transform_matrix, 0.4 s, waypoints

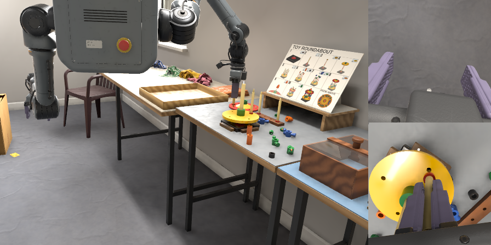R 304 -524 937, 0 0 -100, 94 -35 0, 11. L 479 454 754, 21 11 -97, 1 -99 -11, 94. Base. Camera -1173 -177 1300, 94 -7 -32, -6 -100 4
right matrix: 0.351 0.936 0.001 0.304 0.936 -0.351 0.002 -0.524 0.002 0.000 -1.000 0.937; gripper: 0.011
left matrix: 0.977 0.012 0.212 0.479 -0.012 -0.994 0.112 0.454 0.212 -0.112 -0.971 0.754; gripper: 0.094
base: 0.000 0.000 0.000

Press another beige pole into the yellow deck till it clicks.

right matrix: 0.350 0.937 0.001 0.304 0.937 -0.350 0.001 -0.524 0.002 0.001 -1.000 0.923; gripper: 0.000
